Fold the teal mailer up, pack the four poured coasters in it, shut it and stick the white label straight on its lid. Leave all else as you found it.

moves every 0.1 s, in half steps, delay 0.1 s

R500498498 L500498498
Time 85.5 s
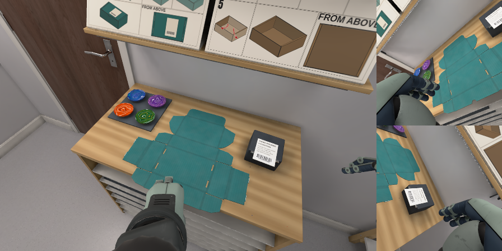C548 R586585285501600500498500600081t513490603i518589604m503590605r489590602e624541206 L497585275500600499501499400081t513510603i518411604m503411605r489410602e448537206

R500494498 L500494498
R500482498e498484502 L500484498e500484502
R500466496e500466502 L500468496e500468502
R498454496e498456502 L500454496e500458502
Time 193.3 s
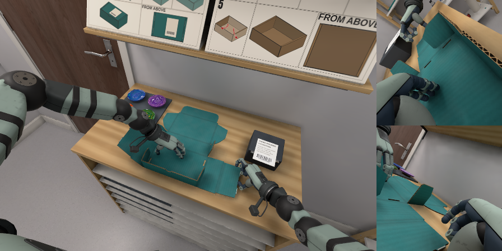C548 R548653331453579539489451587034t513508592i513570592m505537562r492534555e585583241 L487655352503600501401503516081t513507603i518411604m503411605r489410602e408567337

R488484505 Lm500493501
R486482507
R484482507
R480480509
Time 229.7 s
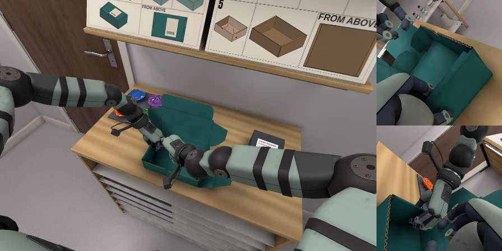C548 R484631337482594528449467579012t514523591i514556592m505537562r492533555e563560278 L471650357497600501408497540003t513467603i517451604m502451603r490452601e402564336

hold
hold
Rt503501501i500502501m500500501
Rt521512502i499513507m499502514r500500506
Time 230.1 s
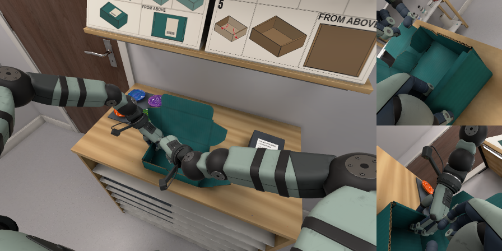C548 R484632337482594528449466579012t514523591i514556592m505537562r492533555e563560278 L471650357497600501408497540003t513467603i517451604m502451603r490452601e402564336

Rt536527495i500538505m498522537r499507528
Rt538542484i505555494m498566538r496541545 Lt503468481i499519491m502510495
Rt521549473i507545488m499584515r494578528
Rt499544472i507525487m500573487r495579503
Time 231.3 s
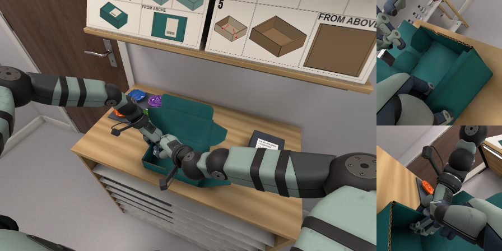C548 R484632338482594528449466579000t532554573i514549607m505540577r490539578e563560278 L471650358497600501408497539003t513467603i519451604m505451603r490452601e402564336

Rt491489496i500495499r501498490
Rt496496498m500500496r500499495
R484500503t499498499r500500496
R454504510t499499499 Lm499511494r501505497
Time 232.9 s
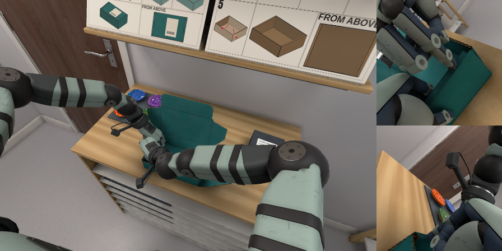C548 R466641343479593530448463577000t518537567i514541605m505537563r491533556e548569290 L471650357497600501408497539003t513467603i517451604m503451603r490452600e402565336

R510532498i500501500
Lt502469482i499519491m501511494
hold
hold
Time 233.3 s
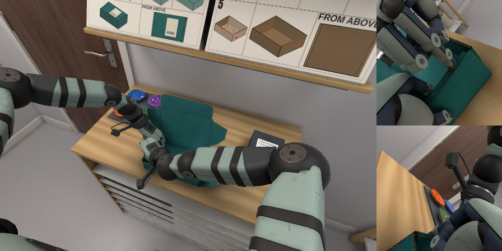C548 R466641343479593530449463577000t518537567i514541605m505537563r491533556e549569290 L471650357497600501408497539003t513467603i518451604m504451603r490452600e402565336

Lt500483493i499510496m500506497r500502499
Lt499500500i499500500m499500500r500500501
Lt500501500i500499500m499499500r500499500
hold
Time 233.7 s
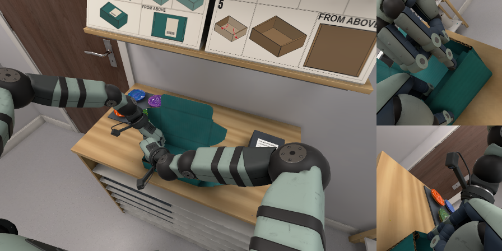C548 R466641343479593530449463577000t518537567i514541605m505537563r491533556e549569290 L471650357497600501408497539006t513469604i517450605m504451604r490451601e402565336

Lt500500499i500499500m500499500r500499499
Li500499500m500499500r500498500
Lt500503500i500496500m500496500r500496500
Li500497500m500497500r500497500
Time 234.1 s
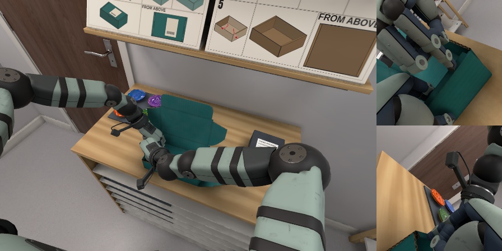C548 R466641343479593530449463577000t518537567i514541605m505537563r491533556e549569290 L471650357497600501408497539009t513470603i517448605m504449604r490450600e402565336

Lr500499500
Lt500504500r500499501
Lt500504501m500499501r500498501
Lr500498501
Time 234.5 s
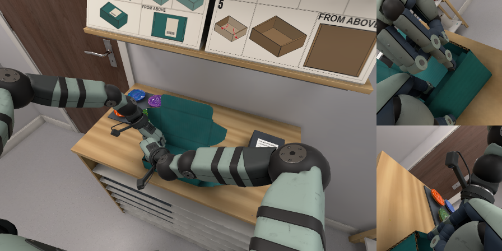C548 R466641343479593530449463577000t518537567i514541605m505537563r491533556e549569290 L471650357497600501408497539015t513473603i517446605m504446604r490447601e402565336

L500502500r500498501
hold
Ri499502500
hold
L502502500
hold
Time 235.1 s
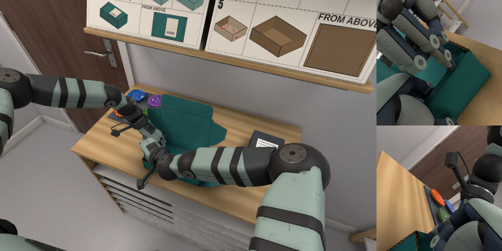C548 R466641343479593530449463577000t518537567i514541605m505537563r491533556e549569290 L471651357497600501408497539018t512476604i517446605m504445605r490445602e402565336

hold
Ri499502500 L500502502
Ri499503500
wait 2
Ri499503500
Ri499504500
L500500502
hold
L500502502
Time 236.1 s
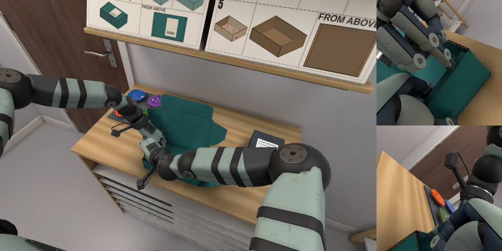C548 R467641342479593530448463577000t518537567i514542605m505537563r491533556e549569290 L471651357497600501408497539018t512476604i517446605m504445605r490445602e402565336

Ri499504501
hold
Ri499503500
Lt500498500m499501500r500502500
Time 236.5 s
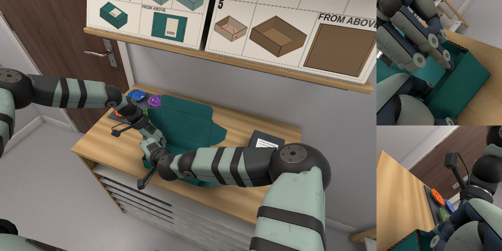C548 R467641343479593530449463577000t518537567i514545606m505537563r491533556e549569290 L471651357497600501408497539018t512476604i517446605m504445605r490445602e402565336

Lt500495500i500503500m499504500r500505500
Ri500500499 L500498500
Lt500495500m500504500r500505500
Ri500499499 Lt500496500i500503500m500504500r500505500
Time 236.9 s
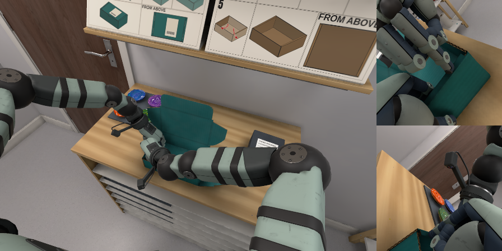C548 R467641343479593531449463577000t518537567i514545606m505537563r491533556e549569290 L471651357497600501408497539010t513472604i517448605m503449605r490450602e402565336

Lt500496500i500503500m500504500r500505500
Ri500498499 Lt500501500m500504500r500505500
Lt500501500i500504500m500499500r500500499
Ri500497499 Lt501490497i500503499m501502499r500502499
L498502502t503473488i500511495m501506497r500504498
Ri500496498 Lt506462478i499520490m501512495r501506498
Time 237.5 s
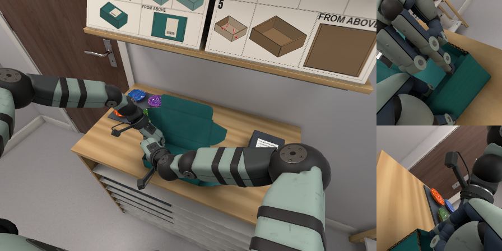C548 R467641343479593531449463577000t518537567i514545606m505537563r491533556e549569290 L471651357497600501408497540006t513470604i518451605m503451605r490452602e402565336

Lt506462476i499522489m500513494r501507497
Ri500496498 L500500500
hold
hold
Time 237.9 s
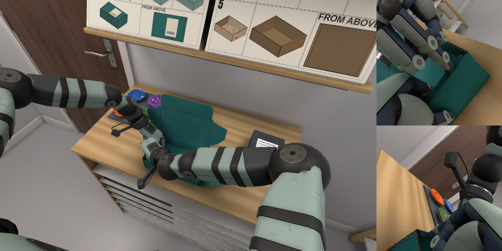C548 R467641343479593531449463577000t518537567i514544606m505537563r491533556e549569290 L471651357497600501408497540003t513468604i517452605m501452605r490453602e402565336

Ri501496498 L500498502i500521489
R506526494
R504516494
R502504496
R498490496i500495498
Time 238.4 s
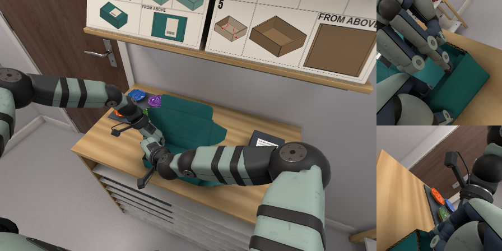C548 R467641343480593530448464578000t518537567i514542605m505537563r491533556e548568290 L471651357497600501408497540003t513468604i517452605m501452605r490453602e402565336

R504476494498498498500
R528454491500492500500i500499499
R559444487500488502500i500501500e560464459
R579452480500484502500e577470442 Lt504463476m503511493
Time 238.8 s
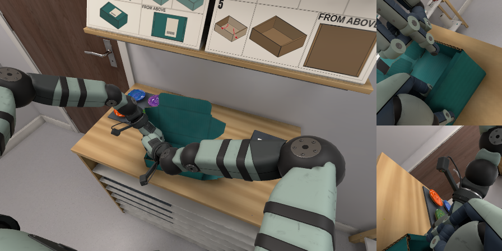C548 R473633342479594528444465575000t518537568i515537604m505537563r491533556e555561285 L471651358497600501408497540003t514467604i517451605m501454605r490455601e402565336

R589470476500480502500e575482436
R591484476500478500500e571492432 Li500523488r500503499
R593490477502480500500e561496433
R593490477502480502500e553496433
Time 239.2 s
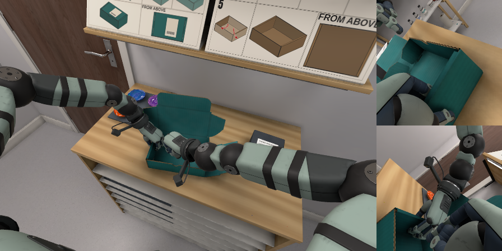C548 R492628337475593525434464566000t518537568i515537604m505537563r491533556e570558271 L471651358497600501408497540002t514467604i517451605m501454604r489456601e402565336

R591490476500478502500e545496436 Lt502464477m503511494
R593490475500478502500e537502442
R591492478500480502500
R591492478500480500500
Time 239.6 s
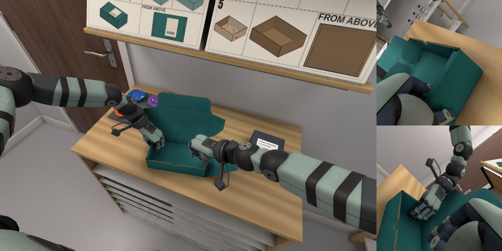C548 R511626332470593522425463555000t518537568i515537604m505537563r491533556e579558257 L471651358497600501408497539003t514467604i517451605m504453604r489456601e402564336

R583492478500482500500
R549494486500488500500
hold
hold
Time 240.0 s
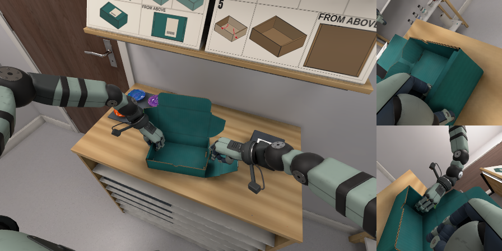C548 R523625329468593519421462548000t518537568i515537604m505537563r491533556e581557251 L471651358497600501408497539003t514467604i517451605m504453604r489456601e402565336

hold
hold
hold
R498498498 L498496496
R496498498 L498496494t501464477m500511495r501504499
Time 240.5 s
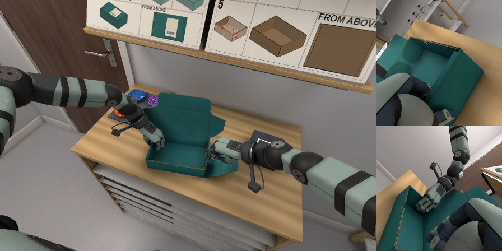C548 R523625330468593519421463548000t518537568i515537604m505537563r491533556e581557252 L471651358497600501408497539003t514467604i517451605m504453604r489456601e402564336

hold
hold
hold
Ri500502501
Rt500501508i499510503m500500504r500500501
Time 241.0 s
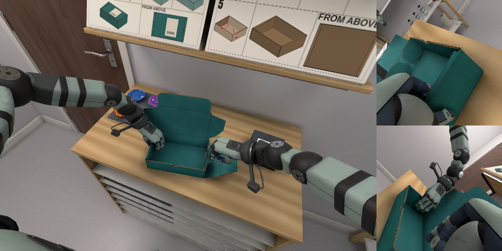C548 R522625330468593519420463548000t518537568i515537604m505537563r491533556e581557252 L471651357497600501408497539003t514467604i517451605m505453605r490456602e402564336

Rt498493525i498524505m499505521r500499512
Rt496473536i501541502m498526538r499509534
Rt496458529i502539499m498548537r498542545
Rt497461514i504528497m499549522r498556534 Lt500464477m499511493r500505498
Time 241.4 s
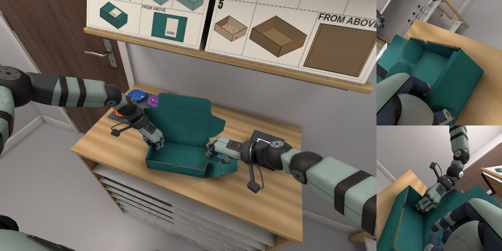C548 R522625330468593519420463548035t514517602i515571608m503557599r491541589e581557252 L471651357497600501408497539003t514467604i517451605m505453605r490456602e402564336

Rt498473501i503518496m500527506r499548514
Rm500513500r500522500
Rr500509498
hold
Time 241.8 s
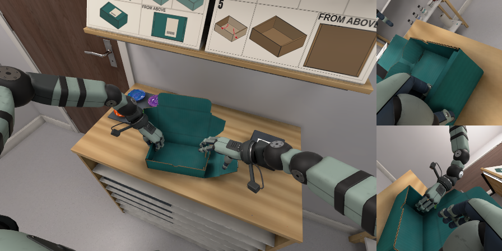C548 R522625330468593519420463548081t512490604i518587605m503588606r489587603e581557252 L471651357497600501408497539003t514467604i517451605m504453604r489456602e402564336

hold
R536508506500496500500t500506501i500498500m500498499r500497500
R573516514500490498500t500509501i500494500m500494499r500493500
R589522520500486498500t500512501i500491500m500491500r500490500
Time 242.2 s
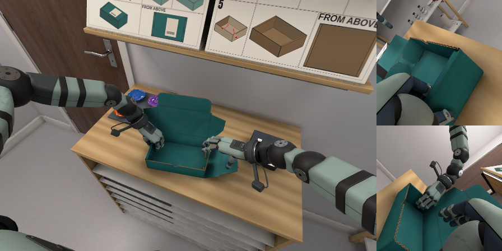C548 R530627331468593518419463545079t513495604i517584606m503587605r489587602e581558252 L471651357497600501408497539003t514467604i517451605m504453604r489456602e402564336

R587522520500486498500t500512500i500491499m500490500r500489500 Lt499464477m500511494r501504498
R587522520498488498500t500511500i500492500m500489501r500489500
R587520518498488498500t500504500i500495500m500489500r500494500
R581526518500486498500t500504500i500494500m500495500r500495500
